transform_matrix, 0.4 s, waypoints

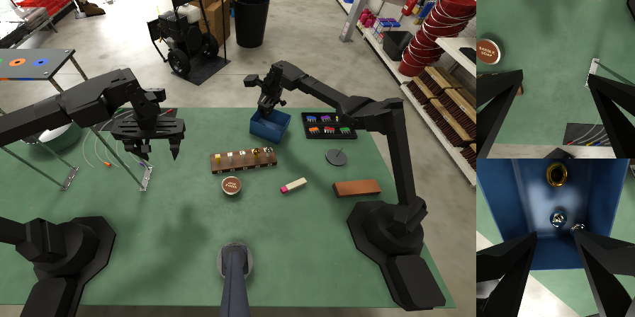R 523 -155 850, 6 7 -100, -84 55 -1, 38. L 226 177 997, -4 4 -100, 1 100 4, 66. Camera -88 -4 1418, 57 -3 -82, -6 -100 0
right matrix: -0.545 -0.836 0.059 0.523 -0.833 0.548 0.073 -0.155 -0.094 -0.009 -0.996 0.850; gripper: 0.038
left matrix: -0.999 0.012 -0.045 0.226 0.010 0.999 0.037 0.177 0.045 0.037 -0.998 0.997; gripper: 0.066

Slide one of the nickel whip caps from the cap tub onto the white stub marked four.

right matrix: -0.542 -0.838 0.065 0.524 -0.835 0.546 0.076 -0.147 -0.099 -0.014 -0.995 0.789
left matrix: -0.999 0.012 -0.045 0.226 0.010 0.999 0.038 0.177 0.046 0.038 -0.998 0.997
